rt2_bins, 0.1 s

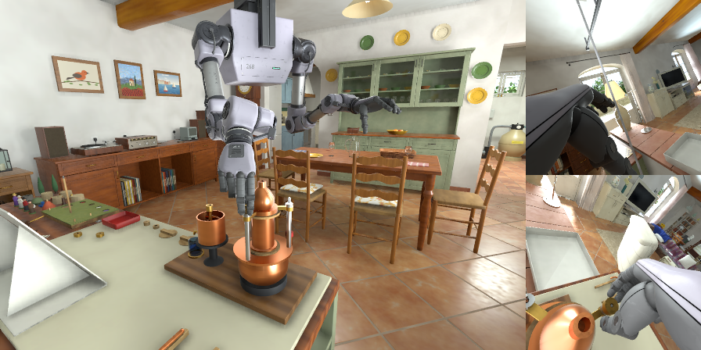R 584 -329 264, -1 0 -100, 90 -44 -1, 32, tips 15 23 125, 23 71 126, 5 70 125, -11 40 62, -27 38 57. L 457 249 426, 66 -26 -71, -75 -13 -65, 96, tips 15 12 123, 26 -105 124, 5 -106 125, -16 -106 122, -40 -102 103. Base. Camera 1072 -551 467, -85 46 -25, 48 88 -1

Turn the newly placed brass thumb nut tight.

0 128 128 128 127 128 174 174 128 128 128 128 128 128 128 128 128 128 128 128 128 128 128 128 128 128 128 128 128 0 128 128 128 128 128 128 128 128 128 128 128 128 128 128 128 128 128 128
